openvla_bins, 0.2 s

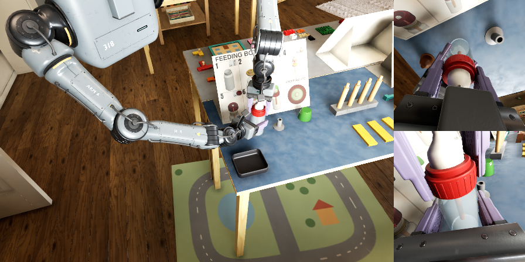R 257 -48 1081, 73 -34 59, 68 48 -56, 59. L 248 -85 1036, 9 69 72, 93 20 -32, 57. Base. Camera 1592, -9 -69 -72

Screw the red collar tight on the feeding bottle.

128 128 128 128 128 128 137 128 128 128 130 145 145 128 128 128 128
